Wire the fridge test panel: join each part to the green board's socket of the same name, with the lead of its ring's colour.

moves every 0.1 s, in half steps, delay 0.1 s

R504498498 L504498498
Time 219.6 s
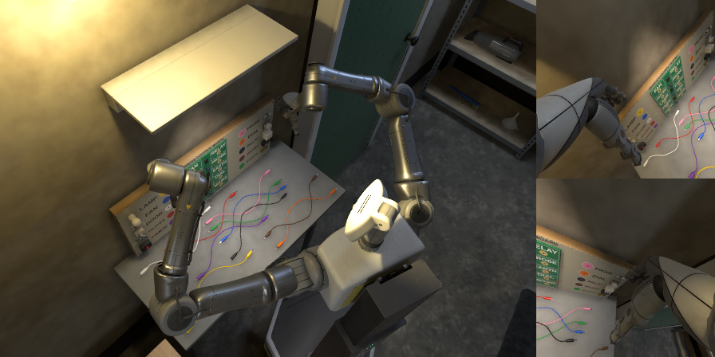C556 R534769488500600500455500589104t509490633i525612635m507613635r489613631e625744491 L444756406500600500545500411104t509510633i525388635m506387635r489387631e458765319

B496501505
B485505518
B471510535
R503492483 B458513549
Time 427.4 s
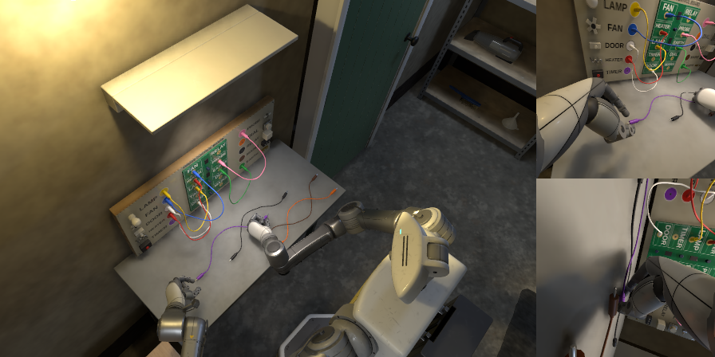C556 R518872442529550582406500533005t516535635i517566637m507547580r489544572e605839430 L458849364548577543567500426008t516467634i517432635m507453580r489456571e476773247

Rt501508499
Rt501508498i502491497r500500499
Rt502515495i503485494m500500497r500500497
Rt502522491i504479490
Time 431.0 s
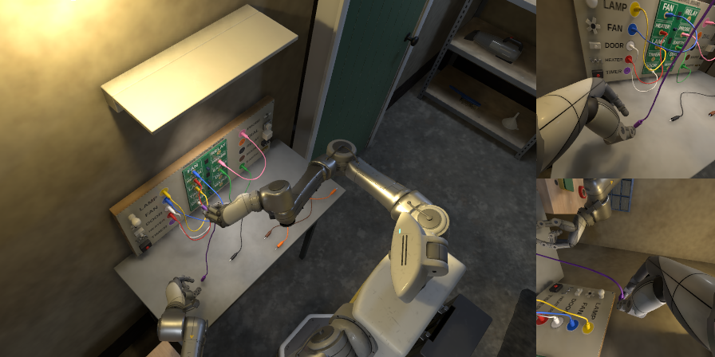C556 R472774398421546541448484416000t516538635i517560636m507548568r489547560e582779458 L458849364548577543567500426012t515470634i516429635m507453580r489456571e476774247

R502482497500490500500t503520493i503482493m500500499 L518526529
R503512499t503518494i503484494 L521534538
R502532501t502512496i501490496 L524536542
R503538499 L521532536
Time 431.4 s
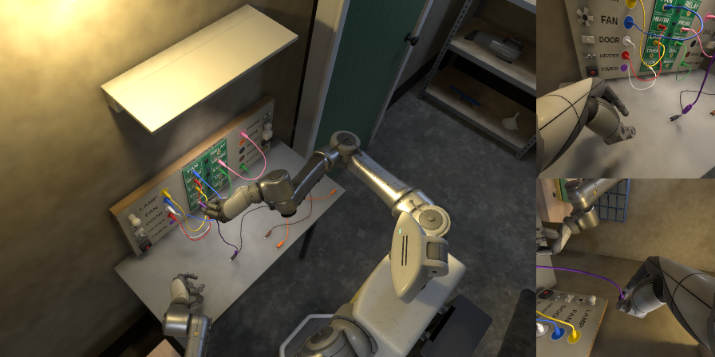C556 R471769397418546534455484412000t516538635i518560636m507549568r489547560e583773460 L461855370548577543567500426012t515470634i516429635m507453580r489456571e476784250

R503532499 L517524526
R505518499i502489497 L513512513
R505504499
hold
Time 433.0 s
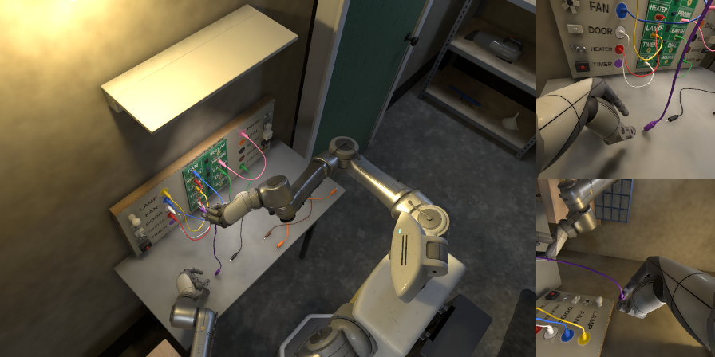C556 R471776397418546534455484412000t516538635i518561637m507548567r489547560e584779460 L464861376548577543567500426012t515470634i516429635m507453580r489456571e477794253

L518500506493500512500
L528502512486498527500
L532502512485498533500
L531500514485498533500
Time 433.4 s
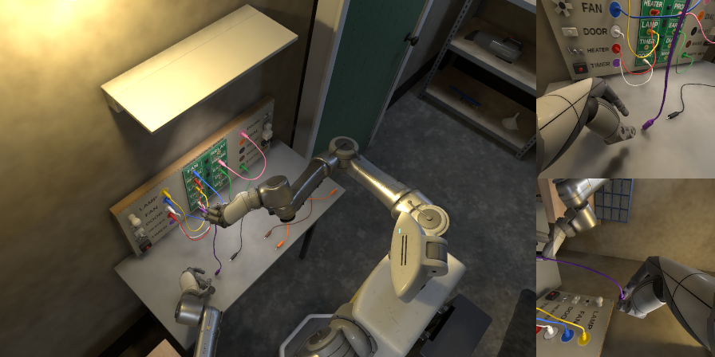C556 R471776397418546534455484412000t516538635i518561637m507548567r489547560e584779460 L466861377540583539567503426012t515470634i516429635m507453580r489456571e480800253

L531502514485498533500e509540524
L530504513483498532500e506538529
L528504515487498525500e507538532
L527506516491498518500e508534530
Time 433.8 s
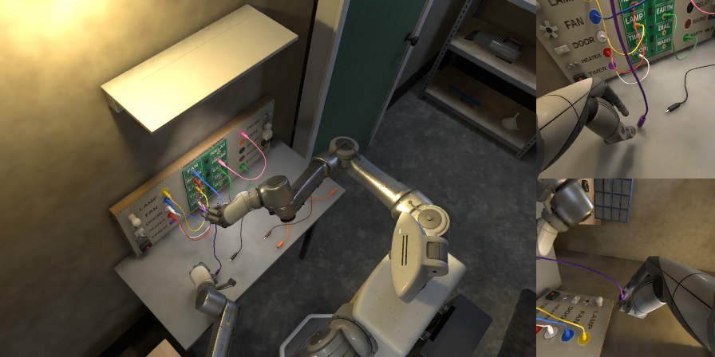C556 R471776397418546534455484412000t516538635i518561637m507548567r489547560e584779460 L471862379517594529567510426012t515470634i516429635m507453580r489456571e483810257

L524508519496500511500
L524508519
L516504512
Rt503512497
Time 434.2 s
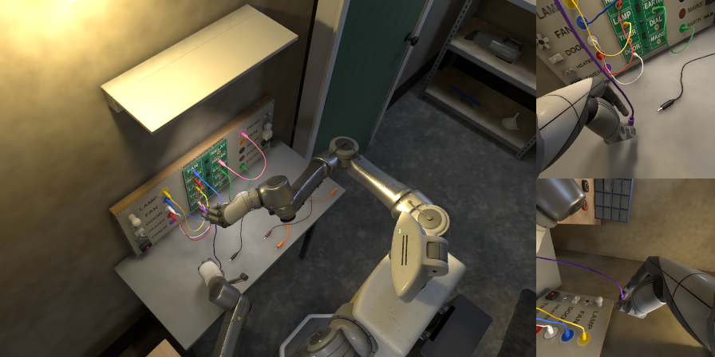C556 R471776397418546534455484412000t516538635i518561637m507548567r489547560e584779459 L475865383509596525566513426012t515470634i516429635m507453580r489456571e484816262

Rt503512497
Rt504512497
Rt504512496
Rt504512496
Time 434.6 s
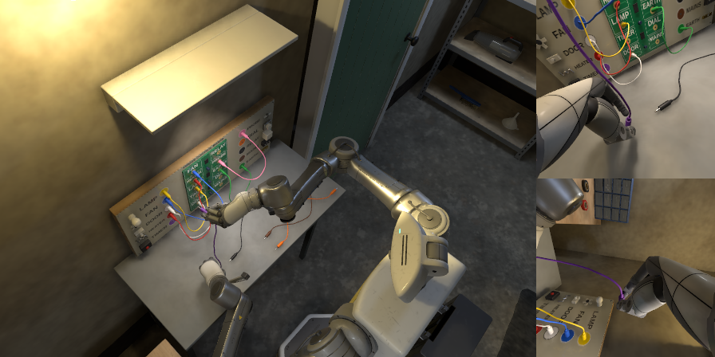C556 R471776397418546534455484412000t516538635i518561637m507548567r489547560e584779459 L476865383509596525566513426012t515470634i516429635m507453580r489456571e485817263

Rt504512496 L503498499
Rt504512497
Rt504512497
Rt504512497
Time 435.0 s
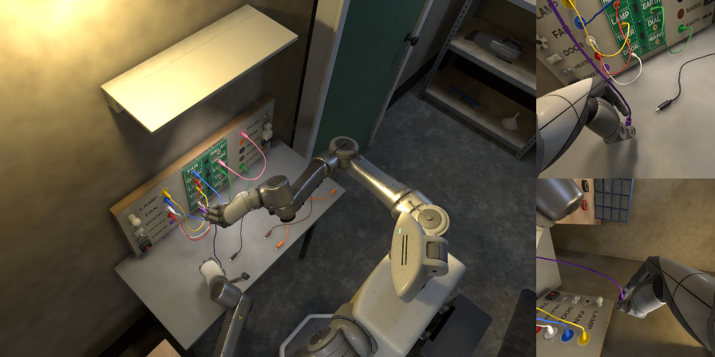C556 R471776397418546534455484412000t516538635i518561637m507548567r489547560e584779459 L476865383509596525566513426012t515470634i516429635m507453580r489456571e485817263

Rt504512496
Rt504512496
Rt504512496 Lt500496500i500503500
Rt504512497 Lt501495500i501504500
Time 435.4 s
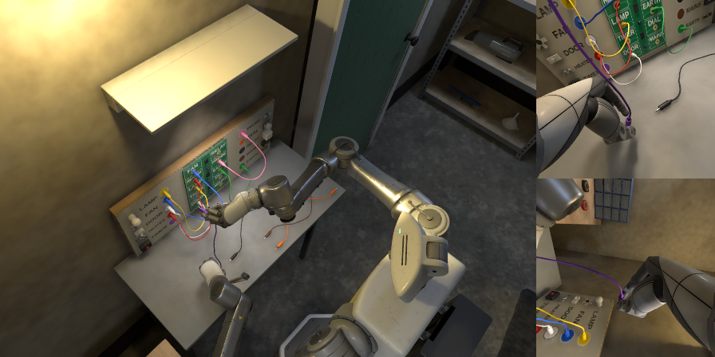C556 R471776397418546534455484412000t516539635i518561637m507548567r489547560e584779459 L476865383509596525566513426012t515470634i516429635m507453580r489456571e485817262

Rt504512497 Lt501495500i501504500
Rt504512497 Lt501495500i501504500
Rt504512496 Lt501496500i500504500
Rt504512496 Lt501496500i500504500
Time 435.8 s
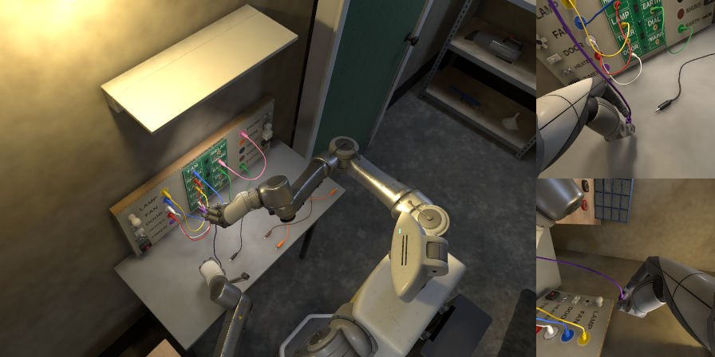C556 R471776397418546534455484412000t516538635i518561637m507548567r489547560e584779459 L476865383509596525566513426005t516464634i517434635m507453580r489456571e485817262

Rt504512496 Lt501496500i500504500
Rt504512497 Lt500498499i500503499
Rt504512497 Lt501491497i502510497m500500498r500500498
Rt504512497 Lt502483493i503516493m500500496r500500497
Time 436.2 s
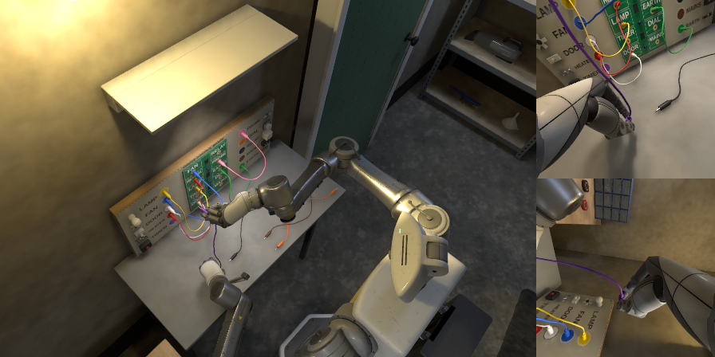C556 R471776397418546534455484412000t516539635i518561637m507548567r489547560e584779459 L476865383509596525566513426001t517462635i517436636m507453580r489456571e485817262

R504506500t504512496 L503490499t502481493i503518493r500500497
R506518501499500502500t504512496 L503476499501502503500t502481493i503518493m500500497r500500497
R511528504496502502500t504512496 L502468501501506510500t502482493m500500497r500500497
R515532509496504502500t504512497 L502468501504510516500t502481493m500500497r500500497
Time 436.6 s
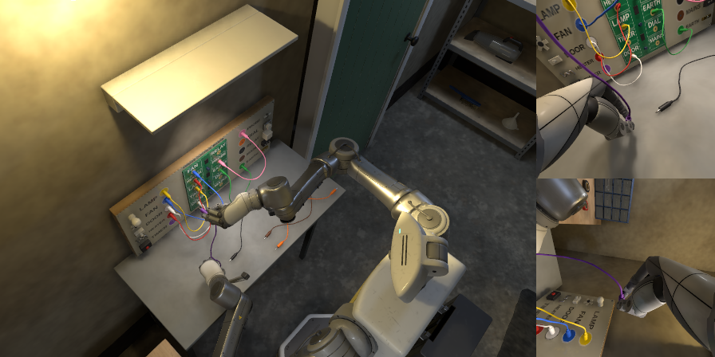C556 R471778397418546534455483413000t517539635i518561637m507548567r489547560e585781459 L476863383508596526566514426000t517460634i517438635m507453576r489456568e484816262

R518534513495504504500t504512497 L502470501506514522500t501482494m500500497r500500497
R520534514495506504500t504512497 L502470501508516526500t502482494m500500497r500499497
R521534515495506504500t504512496 L501472503510518527500t502482493m500500497r500499497
R524534514492506505500t504512496 L499474502509518528500t502482493m500500497r500499497
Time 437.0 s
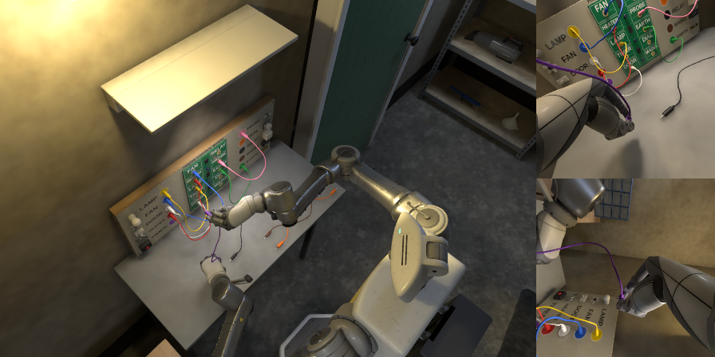C556 R474786400418545535452479415000t516539635i518561637m507548567r489547560e589792459 L475856384496596529555526421000t517460634i519438635m507453572r489456564e484814260

R523534516492506505500t505512496 L499474502507518527500t502482493m500499497r500499498
R523534516494506506500t505512497 L499472502507518527500t502482493
R523534516494506506500t505511497 L499472502509520528500t502482493m500499498r500498499
R523534516494506506500t505512497 L500474500509520528500t502482493m500499499e504494486
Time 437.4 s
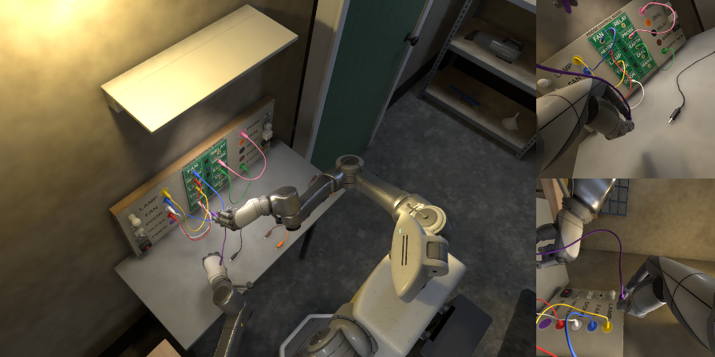C556 R479793403418544536449473418000t517539635i518561637m507548567r489547560e596804458 L474850384481591536537541416000t517460634i519438635m507452569r489455561e485813257

R523534516495506504500t505512496 L500474500509518528500t502482493e504494486
R523534516493506503500t505512496 L499474502509518528500t502482493
R520534517492506505500t505512497 L497474501509518528500t502482493
R520534517494506506500t505511497 L497474501509518528500
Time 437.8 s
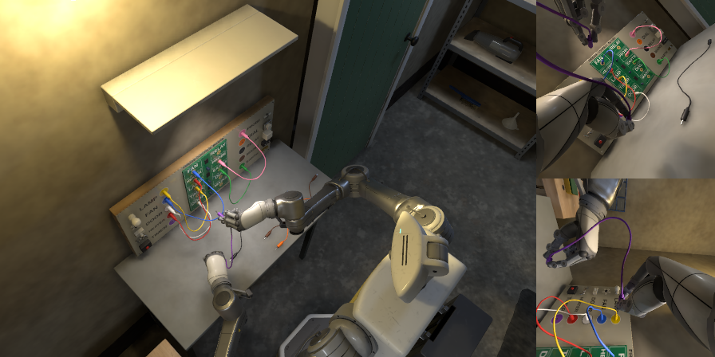C556 R483801407418544538447468422000t517539635i518561637m507548567r489547560e604815455 L472844385467583545514552415000t517460634i519438635m507451568r489453560e486812253

R523534516494506506500t505512497 L499472502509518528500t502482493i502519492
R523534516494508506500t505512496 L499474502509520528500t502482493
R523534516492508505500t505512496 L497476501509520528500t502482493
R523534516493506503500t505512497 L497476501509518528500t502481493
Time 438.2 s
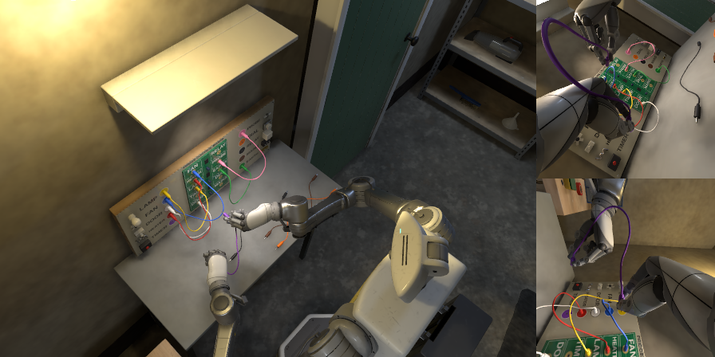C556 R487809410418542539445462426000t516538635i518561637m507548567r489547560e613826450 L471838385458572555490557418000t517460634i518438635m507451568r489453560e489813250

R522534518495506504500t505511497 L496474502509518528500t502481493
R522534518494506506500t505512497 L496474502507518527500t502481493
R521534515494506506500t505512496 L497474501507518527500t502481493
R521534515494506506500t505512496 L497476501509518528500t502481493
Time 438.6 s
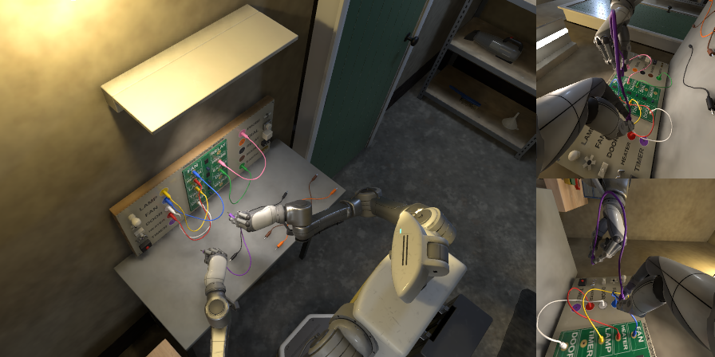C556 R492817414419542541443456431000t516538635i518561637m507548567r489547560e621835444 L469833386452559565467557425000t517460634i518438635m507451568r489453560e492817249

R523534516492506505500t505512497 L496474502509518528500t502481493
R522534518493506503500t505511497 L495474501509518528500t502481493
R518526513496506502500t505512497 L497480501506514522500t502481493
R510510506t505512496 L500490500503508511500t502481493
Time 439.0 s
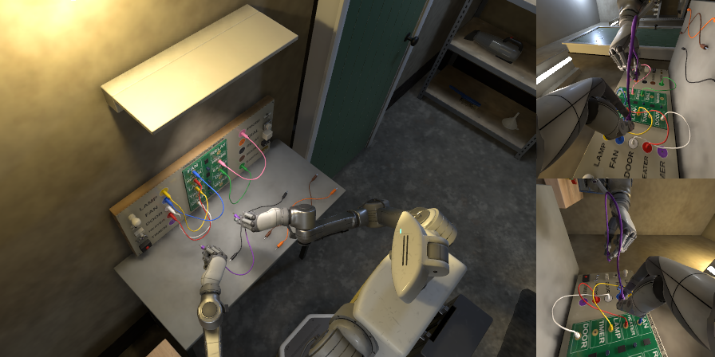C556 R496825418419541542441451435000t516538635i518561637m507548567r489547560e630842436 L468827387451544575445552434000t517460634i518438635m507451568r489453560e497823250

Rt505512496 Lt502481493
Rt505512497 Lt502481493
Rt505511497 Lt502481493
R503498499t505512497 Lt502481493
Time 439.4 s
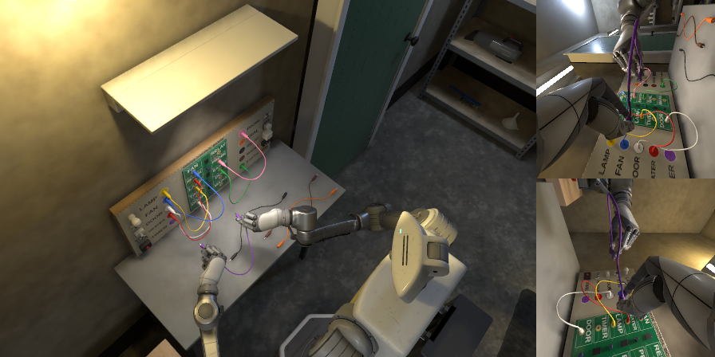C556 R497826418420541543441450437000t517539635i518561637m507548567r489547560e631844434 L468826387451540577441550437000t517460634i518438635m507451568r489453560e498824250

Rt505512496 Lt502481493
R501498498t505512496 Lt502481493
Rt505512497 Lt502481493
R503498499t505511497 Lt502481493
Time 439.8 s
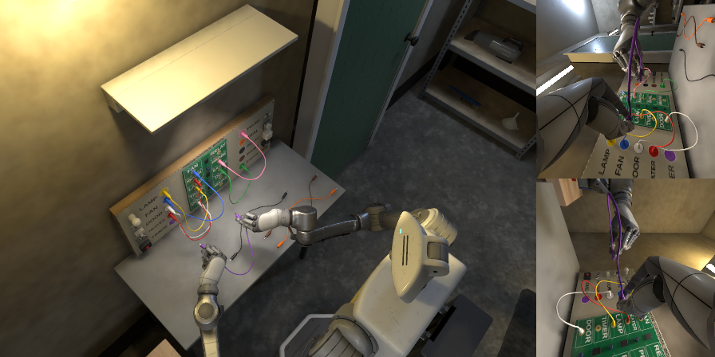C556 R497826418420541543441450437000t517539635i518561637m507548567r489547560e631844434 L468826387451541577441550437000t517460634i518438635m507451568r489453560e498824250

Rt505512497 Lt502481493
Rt505512496 Lt502481493
R502500501t505512496 L502504501497500501500t502481493
R498516503510496492500t505512497 L499528506487502506500t502481493
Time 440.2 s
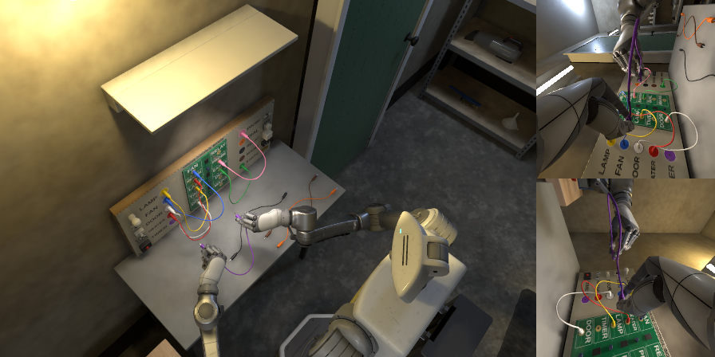C556 R497826418420541543441450437000t517539635i518561637m507548567r489547560e631844434 L468826387451541577441550437000t517460634i518438635m507451568r489453560e498824250

R495532509520492482500t505511497 L493556512476504513500t502481493
R492538514525492478500t505513496i501487495 L489568514469504517500t502481493
R492538514525492478500t506515495i502485494 L487570513467504515500t502481493
R493538512523492477500t506517494i503484494 L487568511467504515500t502481493
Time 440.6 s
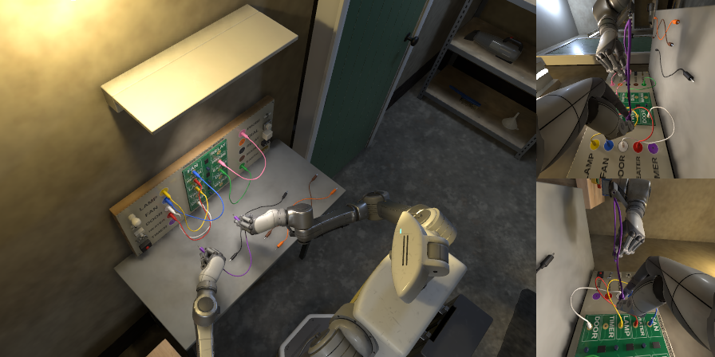C556 R495833420423544546439468428000t516538635i517561636m507548567r489547560e629837443 L465839389449549570435532431000t517460634i518438635m507451568r489453560e490816252

R493536512523492477500t506519493i503482493 L486566512470504515500t502481493
R482530522520492479500t506521492i503480492 L478556522473504514500t502481493
R472522532516494484500t506522491i504478491 L469544533477502512500t502481493
R456514546512496488500t506522492 L453528547481502508500t502481493
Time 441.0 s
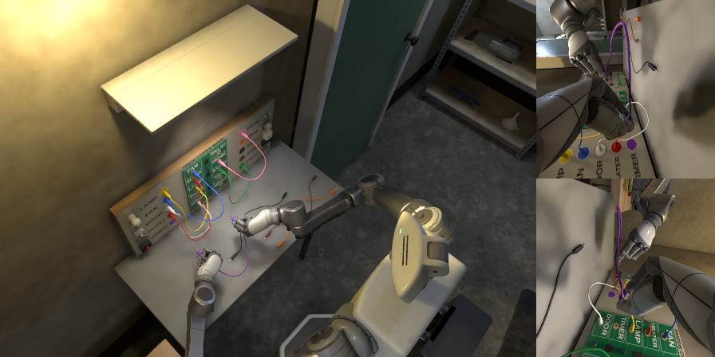C556 R491841424428548550440490421000t517539635i517561636m507548567r489547560e622825454 L460853393444557561431509428000t517460634i518438635m507451568r489453560e477803261

R441506556507496492500t506522492 L443514557488502504500t502481493
R435498559503498495500t506522492 L440504562492502502500t502481493
R438496556502498497500t506522492 L440500562495500501500t502481493
R443494552502498497500t506522492 L446498559t502481493
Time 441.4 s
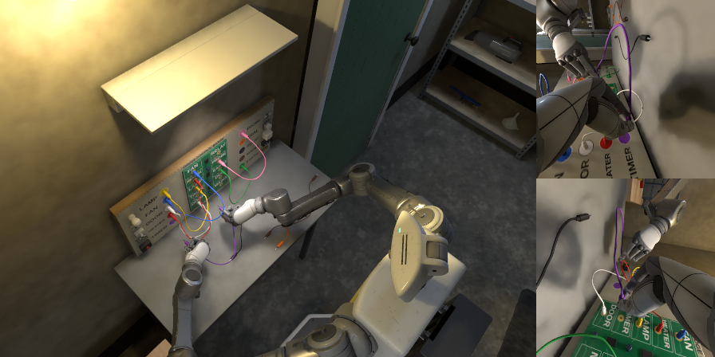C556 R478843437429549551441498419000t517539635i517561636m507548567r489547560e611814458 L447857405443560557430501428000t517460634i518438635m507451568r489453560e471799277

R447494545t506522492 L454496554499500502500t502481493e501522568
R453496532t506522492 L467496548499500502500t502481493e504520560
R461498519t506522492 L481496540t502481493
R467498504t506522492 L497496536t502481493
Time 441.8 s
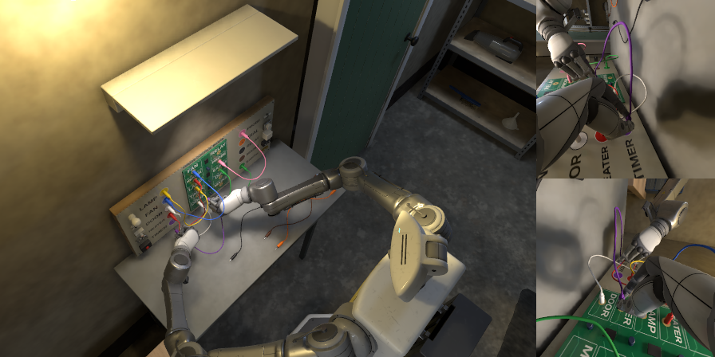C556 R466843446430550551441499419000t517539635i517561636m507548567r489547560e601807459 L437857417443560556430500429000t517460634i518438635m507451568r489453560e470802291

R476496490t502519493i503480492 L510496529t502481493
R489498491t501513496i502486495 L510496518t502481493
R499498495t501511497i502488496 Lt502481493
Rt501511497 Lt502481493
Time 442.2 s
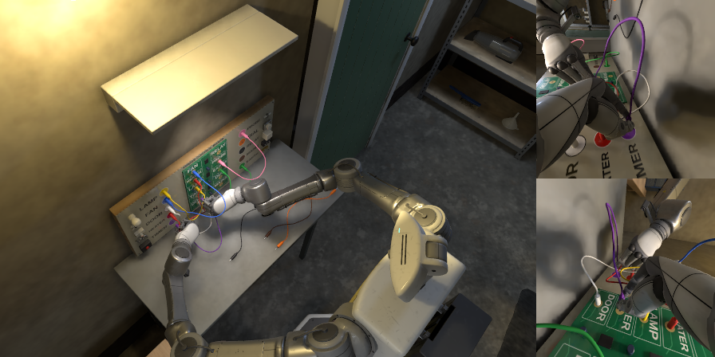C556 R461843445430550551441499419000t516538635i517561636m507548567r489547560e596806456 L438857422443560556430500428000t517460634i518438635m507451568r489453560e470802297

Rt501512496 Lt502481493
Rt501512496 Lt502481493
R502498501 Lt502481493
R498498503500502500500 L501498503t502481493
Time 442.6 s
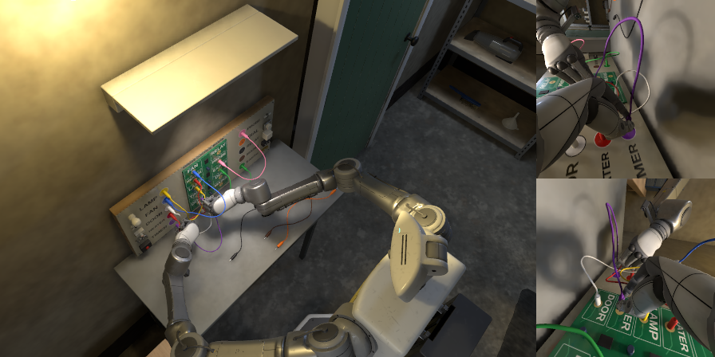C556 R461843444430550551441499419001t516538635i517560636m507548567r489547560e595806456 L438857422443560556430500428000t517460634i518438635m507451568r489453560e470802297

R494498506500504500500 L497498505t502481493
R493498508 L495498509t502481493
R493498508 L495498509t502481493
R495498509 L495498509t502481493
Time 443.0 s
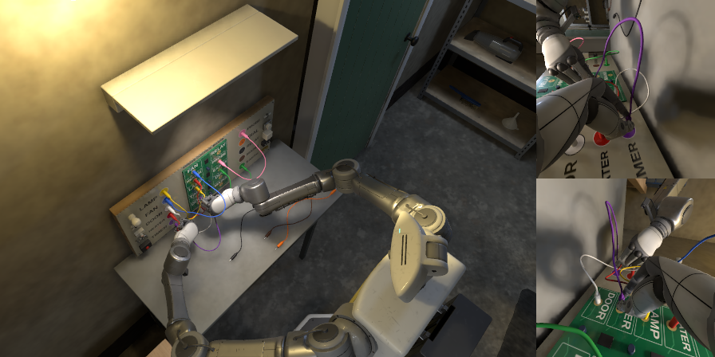C556 R459843446430550552440499420001t516538635i517560636m507548567r489547560e594806455 L436857423443560556430500428000t517460634i518438635m507451568r489453560e470803299

R496498507t501514496i502487496 L495496509t502481493
Rt502516495i503485494 Lt502481493
Rt502518494i503483493 Lt502481493
Rt502520493i503481492 Lt502481493
